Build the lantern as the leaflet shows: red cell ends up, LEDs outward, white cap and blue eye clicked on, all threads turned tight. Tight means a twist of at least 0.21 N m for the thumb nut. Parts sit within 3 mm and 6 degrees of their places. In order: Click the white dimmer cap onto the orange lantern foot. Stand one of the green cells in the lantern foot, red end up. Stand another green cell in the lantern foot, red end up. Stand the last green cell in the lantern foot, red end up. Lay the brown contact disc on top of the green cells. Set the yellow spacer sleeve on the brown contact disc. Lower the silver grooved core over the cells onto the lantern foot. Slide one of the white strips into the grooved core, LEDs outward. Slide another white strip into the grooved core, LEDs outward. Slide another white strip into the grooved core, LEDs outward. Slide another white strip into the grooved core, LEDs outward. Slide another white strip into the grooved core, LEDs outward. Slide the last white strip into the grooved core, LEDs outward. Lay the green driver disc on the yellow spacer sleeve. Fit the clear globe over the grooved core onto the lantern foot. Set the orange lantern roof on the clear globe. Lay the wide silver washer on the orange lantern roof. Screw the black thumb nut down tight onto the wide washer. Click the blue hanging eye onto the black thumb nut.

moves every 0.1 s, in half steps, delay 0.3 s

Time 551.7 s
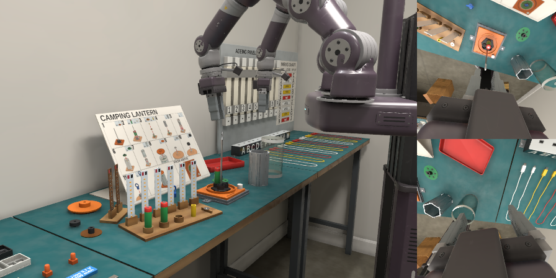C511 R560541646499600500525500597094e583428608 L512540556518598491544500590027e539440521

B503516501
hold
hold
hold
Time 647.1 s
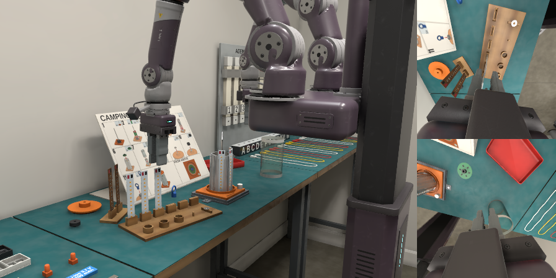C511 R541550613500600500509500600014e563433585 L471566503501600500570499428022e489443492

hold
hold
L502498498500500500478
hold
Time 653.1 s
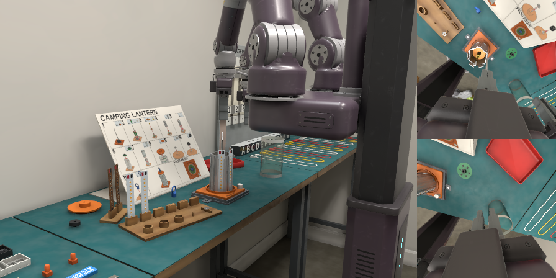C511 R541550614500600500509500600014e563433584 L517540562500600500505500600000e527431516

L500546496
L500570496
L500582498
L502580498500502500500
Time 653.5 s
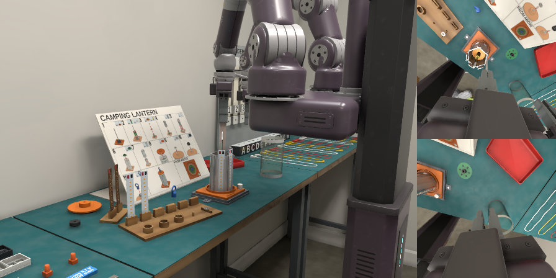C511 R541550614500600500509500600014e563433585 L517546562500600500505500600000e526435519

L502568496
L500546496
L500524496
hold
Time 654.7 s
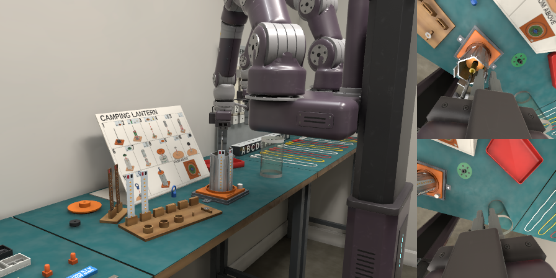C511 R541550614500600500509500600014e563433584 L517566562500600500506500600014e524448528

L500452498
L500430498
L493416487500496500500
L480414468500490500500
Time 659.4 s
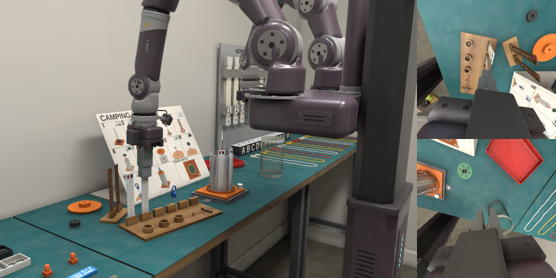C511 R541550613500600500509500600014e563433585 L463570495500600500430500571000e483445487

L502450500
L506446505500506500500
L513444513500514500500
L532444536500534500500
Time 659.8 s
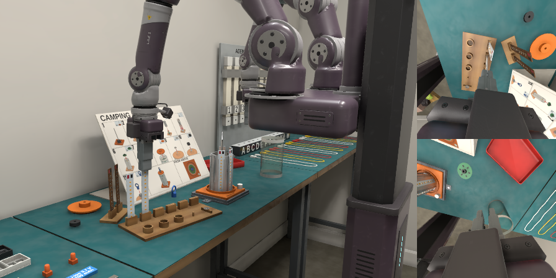C511 R541550613500600500509500600014e563433585 L463562495500600500430500571000e488439485

L550446560500554500500
L558454571500564498500
L560462573500570498500
L555470567500572498500
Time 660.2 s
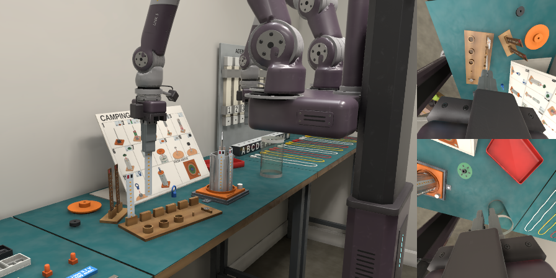C511 R541550613500600500509500600014e563433585 L468551501499600500444500583000e498429488

L551474562500572498500
L551476562502572498500
L552476560502572498500
L551474562500572498500
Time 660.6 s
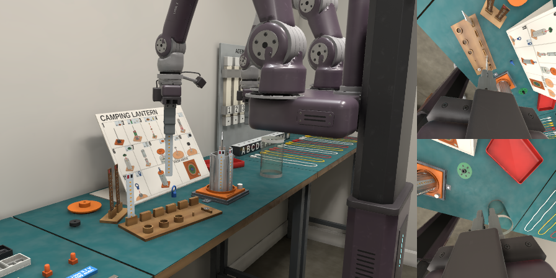C511 R541550614500600500509500600014e563433585 L480543516499600499493501600000e508425493

L551472564500572500500
L555474567500572498500
L558474571500570498500
L560478573500564498500
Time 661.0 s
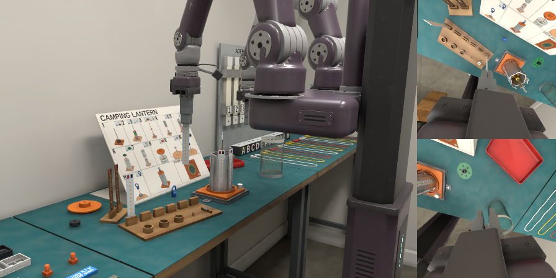C511 R541550613500600500509500600014e563433585 L491537529499600499545501589000e516422498

L558486571502558498500
L543502551502540498500
L525514531502522498500
L511512513502510498500
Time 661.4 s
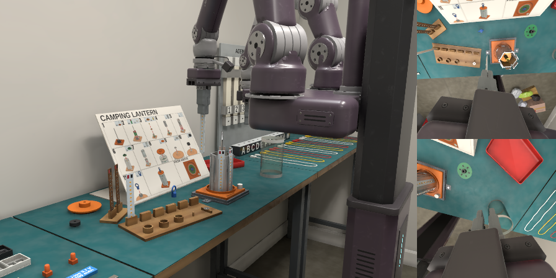C511 R541550614500600500509500600014e562433585 L503532544499600499582501557000e523423504

L504504502
hold
L502498496500500500500
hold
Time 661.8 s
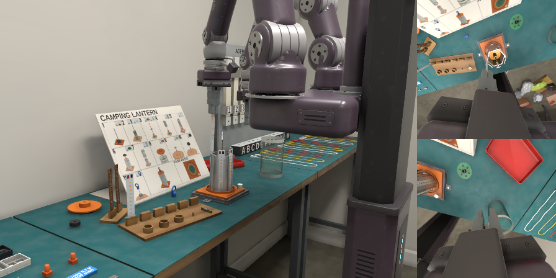C511 R541550614500600500509500600014e563433585 L508534551500600500590500543000e524424507

L500500498
L498504498
L498508498
L500510498
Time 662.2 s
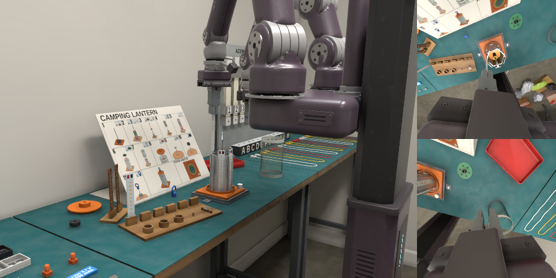C511 R541550614500600500509500600014e563433585 L508534551500600500590500543000e524424507

L500510498
L502508498
L504508498
L506506499
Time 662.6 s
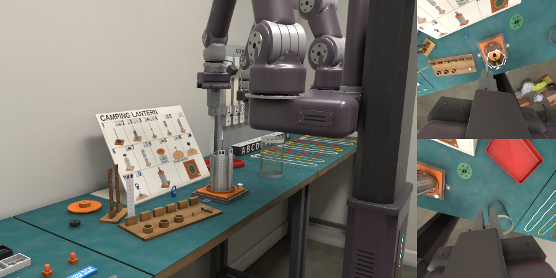C511 R541550614500600500509500600014e563433585 L508536551500600500590500543000e523426508

L504506498
L500508498
L500510498
L500508498
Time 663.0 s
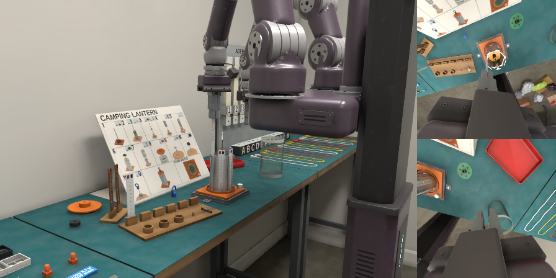C511 R541550614500600500509500600014e563433585 L509538551500600500590500543000e523427509

hold
hold
hold
hold
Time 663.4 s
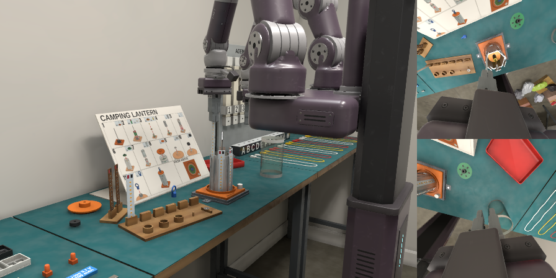C511 R541550614500600500509500600014e563433585 L509540551500600500590500543000e523428511

L500514496
L500534496
L500560498
L500578500
L500584498
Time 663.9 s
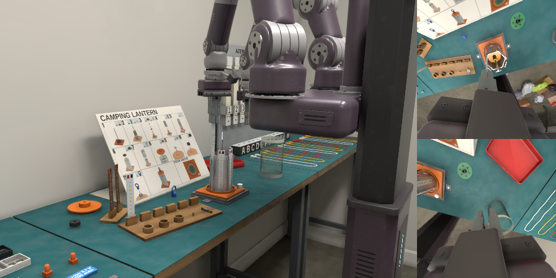C511 R541550613500600500509500600014e563433585 L509544551500600500590500543000e522430512

L500576498
L500556496
L500532496
L500514498
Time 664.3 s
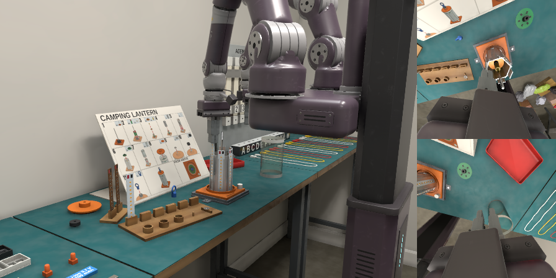C511 R541550614500600500509500600014e563433585 L508561551500600499590500543000e519441521

hold
hold
L500498496500500500514
hold
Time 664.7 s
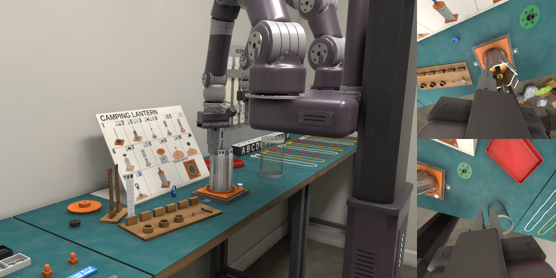C511 R541550614500600500509500600014e563433585 L508566551500600500590500543000e518445523

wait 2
L500496498
L500482498500498500500
L497464492500494500500
L476454465502478500500
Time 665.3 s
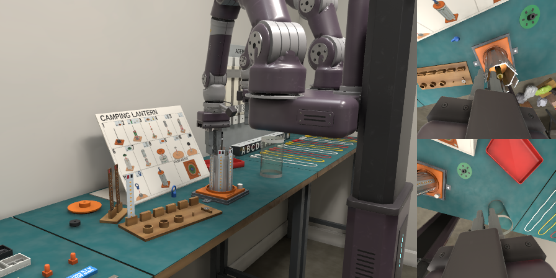C511 R541550614500600500509500600014e563433585 L508566551500600500590500543014e518445523

L451454436500458500500
L433466416500442500500
L426478407500430500500
L429486412500424500500
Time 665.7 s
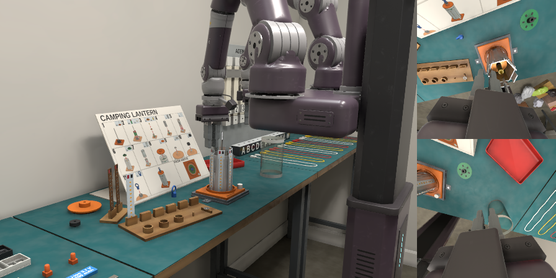C511 R541550614500600499509501600014e563433585 L505558546500600500585500553014e516437516

L435488418498422500500
L437490418498422500500
L437490418498422502500
L439490421498424502500
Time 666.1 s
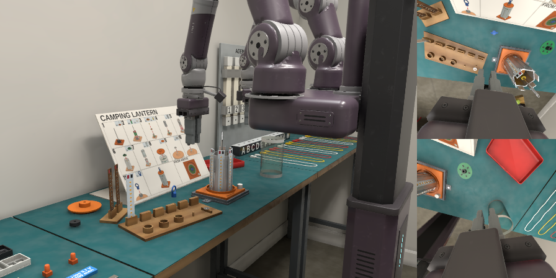C511 R541550613500600500509500600014e563433585 L489554528501600501547499588014e506432503

L437490418498424502500
L433492414498424502500
L429492412498424502500
L429498412500430500500
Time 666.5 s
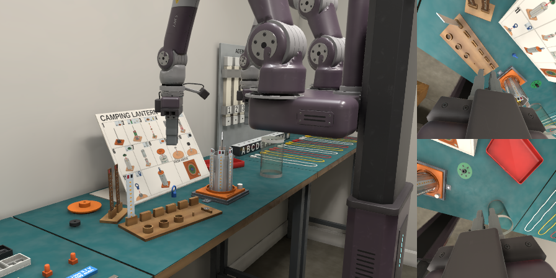C511 R541550613500600500509500600014e563433585 L476552512500600501491499600014e499431492

L433506416500442500500
L451516436498460502500
L472520465498476502500
L488514485498488502500
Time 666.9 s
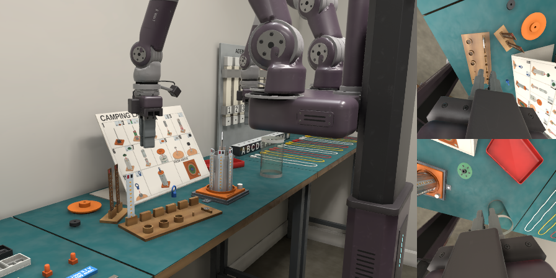C511 R541550613500600500509500600014e563433585 L460551494501600501441499581014e491433480

hold
hold
hold
L502514498500500500508
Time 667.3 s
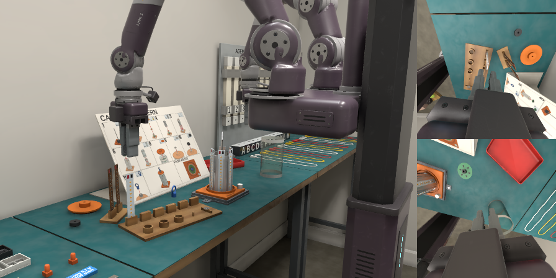C511 R541550613500600500509500600014e563433585 L455554487500600500429500571014e487435478

L504532500
L504550500500502500500
L502560500
L502552498
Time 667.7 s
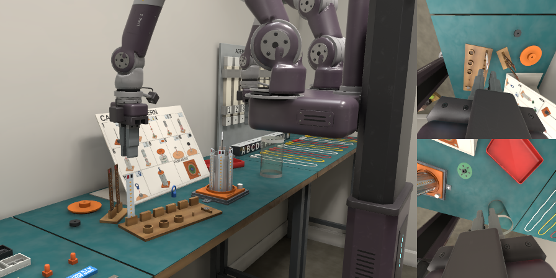C511 R541550613500600500509500600014e563433585 L455557487500600500429500571014e485438479

L502536498
L504518498
hold
hold
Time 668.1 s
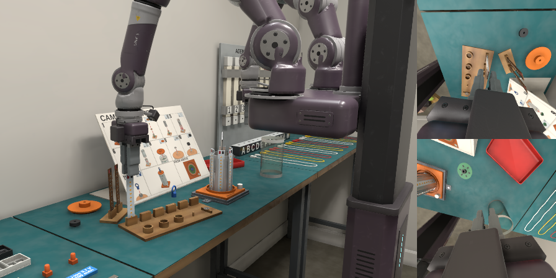C511 R541550613500600500509500600014e563433585 L455568487501600500430501571022e480446480

L500498500
hold
hold
hold
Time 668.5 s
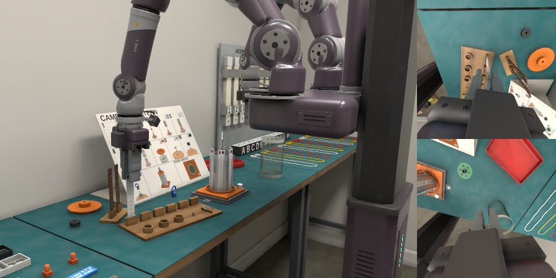C511 R541550613500600500509500600014e563433585 L455570487500600500430500571022e480447480

L502498498500500500478
hold
hold
hold
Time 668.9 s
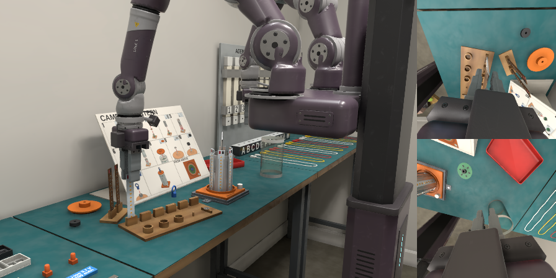C511 R541550613500600500509500600014e563433585 L455570487500600500430500571018e480447480

L502490500
L502474500
L502458498
L502448498
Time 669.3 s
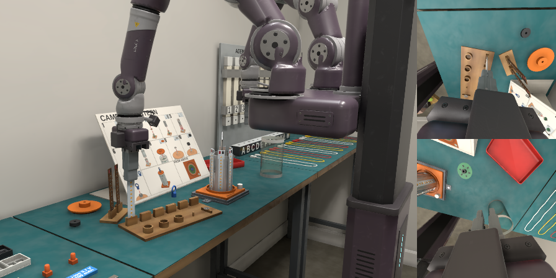C511 R541550613500600500509500600014e563433585 L455569487500600500430500571000e480446480

L508442505500506500500
L514440516500518500500
L526442535500536500500
L544448559500558500500
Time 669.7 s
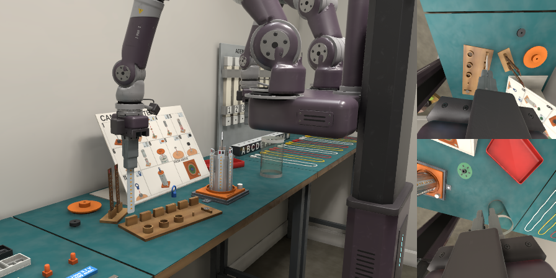C511 R541550613500600500509500600014e563433585 L456559488500600500431500573000e485438479

L554456571500572500500
L554466571500576498500
L551472566500578498500
L547474562500578498500
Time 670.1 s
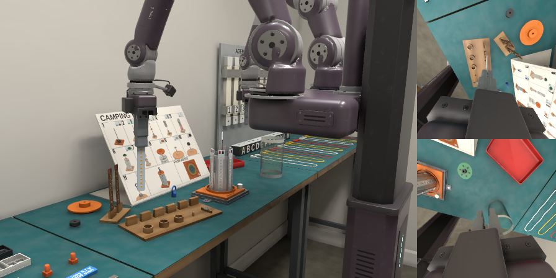C511 R541550613500600500509500600014e563433585 L464548499499600500464500593000e496429484

L544476559500578498500
L542478557500578498500
L544478557500580498500
L544478555502578500500
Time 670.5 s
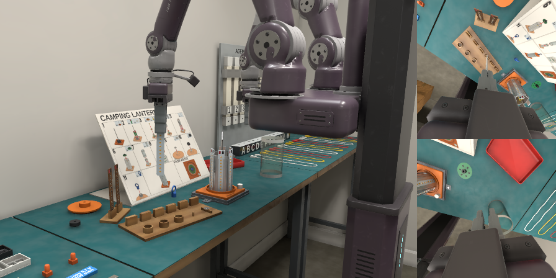C511 R541550613500600500509500600014e563433585 L474542512499600499521501598000e504425490

L542480555502578500500
L540480555500578498500
L542478555500578498500
L542478557500578498500
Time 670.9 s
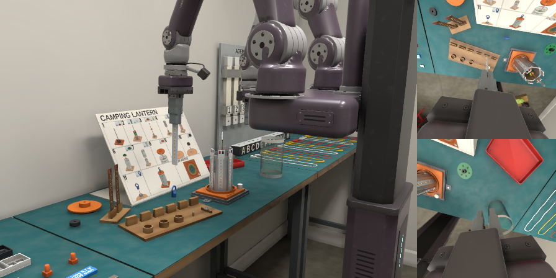C511 R541550613500600500509500600014e563433585 L483537524499600500571501570000e512423495

L544476559500578500500
L546476559500578500500
L549476564500578498500
L554478571500578498500
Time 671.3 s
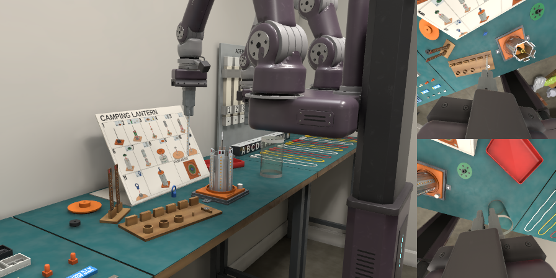C511 R541550614500600500509500600014e563433585 L492533536499600499598501520000e517422499

L556486575502574498500
L556502575502568498500
L544520559500550500500
L521534529500522500500
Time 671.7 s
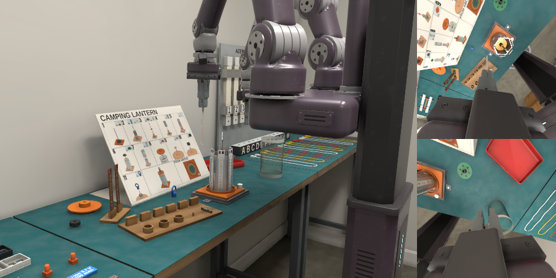C511 R541550614500600500509500600014e563433585 L503528552499600500593500463000e523423505

L506532505502506498500
L500516496
hold
hold
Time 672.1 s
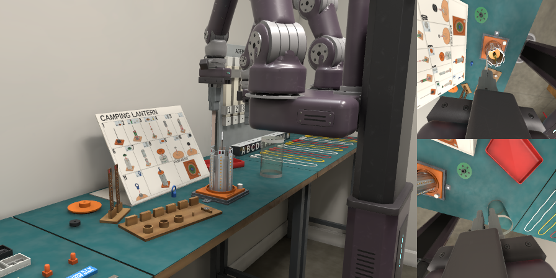C511 R541550614500600500509500600014e563433585 L509534560500600499582500443000e524428512

hold
L500502500
L500506500
L500508500
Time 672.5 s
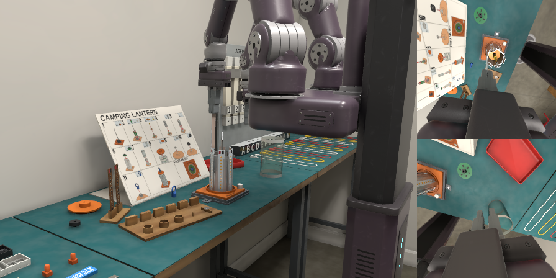C511 R541550614500600500509500600014e563433585 L509534559500600500582500443000e524428512

L500510498
L502510496
L505508494
L505506494
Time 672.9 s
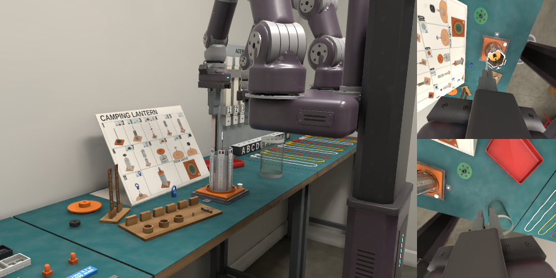C511 R541550614500600500509500600014e563433585 L509537560500600500582500443000e524429513

L502506496
L502508496
L500508496
L500508496
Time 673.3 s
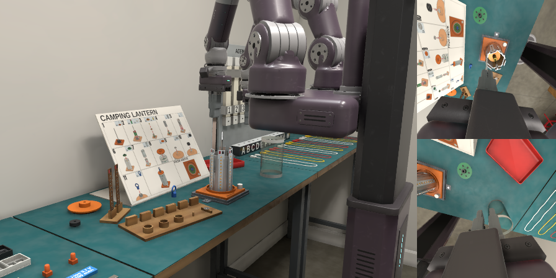C511 R541550614500600500509500600014e563433585 L509538559500600500582500443000e524430514

L500504498
hold
hold
hold
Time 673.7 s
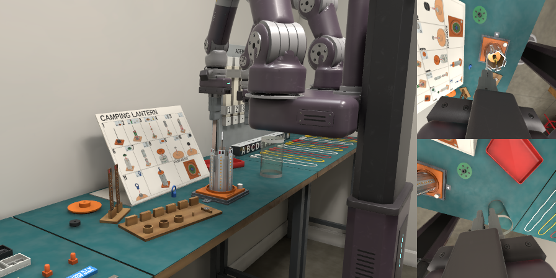C511 R541550614500600500509500600014e563433585 L509540559500600500582500443000e523431515

hold
hold
L500498496
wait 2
L500514496
L500534496
L500558498
L500578498500498500500
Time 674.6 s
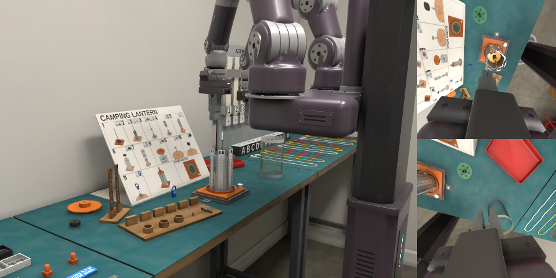C511 R541550614500600500509500600014e563433585 L509542559500600500582500443000e523431515

L498582498
L498576498502498500500
L500556496
L500534496
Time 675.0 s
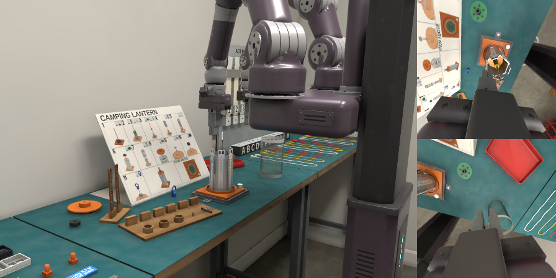C511 R541550614500600500509500600014e563433585 L509557559500600499583500444000e521441523

L500514496
hold
hold
R500498498502500500518 L502498498500500500514
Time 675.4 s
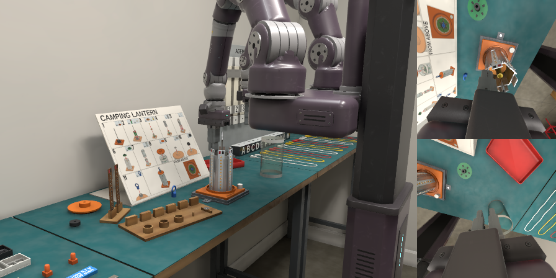C511 R541550614500600500509500600014e563433585 L509566559500600500583500444000e519447526

hold
R500498496500500500500
hold
R498500498 L500496498
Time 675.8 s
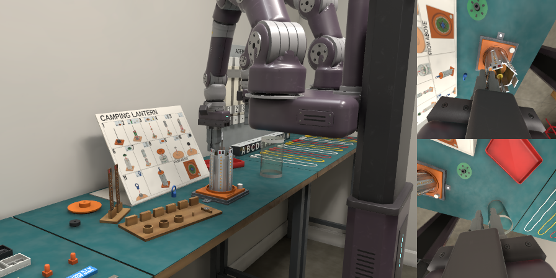C511 R541550614500600500509500600032e563432585 L509566559500600500583500444014e519447526

R491510491500502500500 L500482498
R480524482500504500500 L497466494
R461546467500510500500 L479454469500498500500
R445564456502516500500 L458448445500494500500
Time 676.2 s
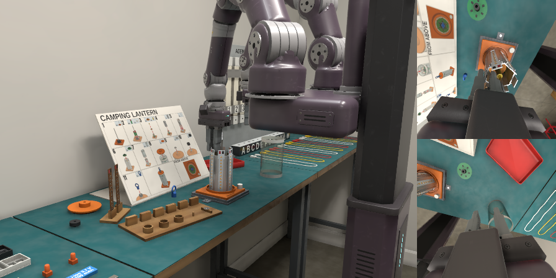C511 R540551613500600500509500600032e562433585 L509564559500600500583500444014e520446526

R435578448502520500500 L440454423500492500500
R432586446500522500500 L430464408500490500500
R435586450500522502500 L426472403498488500500
R446580458502518502500 L424474403498486500500
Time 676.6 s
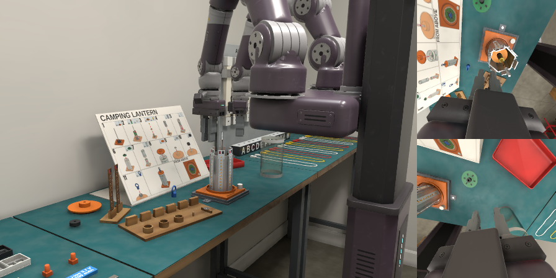C511 R529565605501600500520500598032e550444585 L501554549500600501585501447014e516437516

R467564472502512502500 L425476401498488502500
R484544484500506502500 L427478399498488502500
R495522493 L432486408498490502500
L441496419498492502500
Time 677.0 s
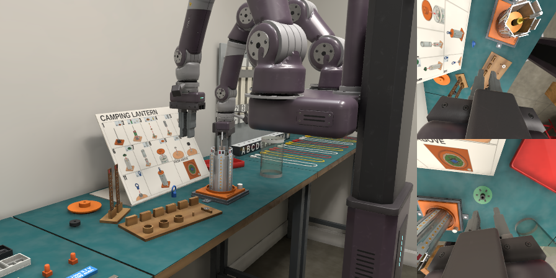C511 R518582596501600500532499595032e537459582 L484549529500600501589500455014e507430502

L456508441498494502500
L476518467
L489514487
hold
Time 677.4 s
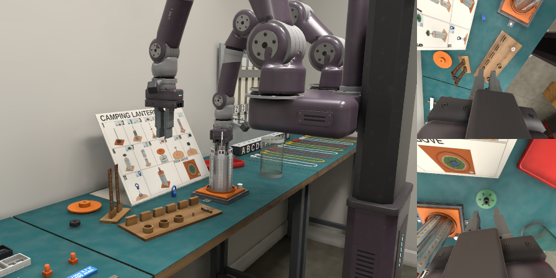C511 R517585596500600500533500594032e536462582 L472548513500600501592500461014e500430492

L502498498
hold
hold
R500498498
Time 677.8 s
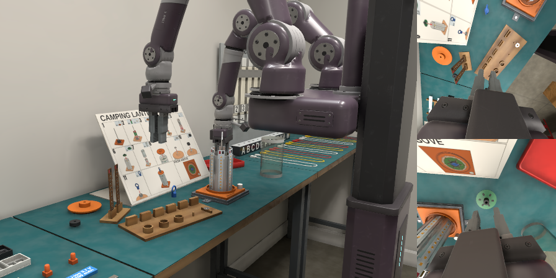C511 R517585596500600500533500594032e536462582 L470550511500600500592500461014e498431492

hold
L502498500
hold
L502498500
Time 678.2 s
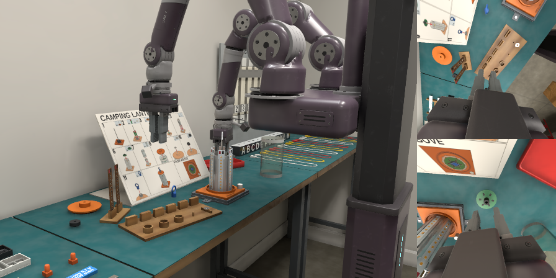C511 R517585596500600500533500594032e536462582 L470550511500600500592500461014e498431492

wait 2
R498510502
R496524504
R493540505
R493552505
R498550502
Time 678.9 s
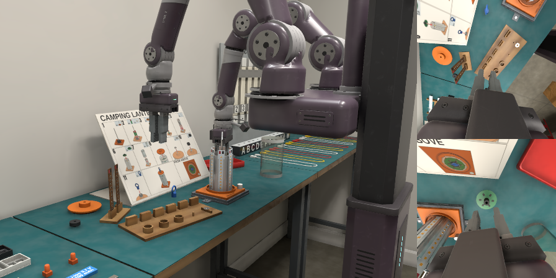C511 R516586596500600500533500594032e535464583 L470550511500600500592500461014e498431492

R500538500
R502522498
R502510498
R502504498
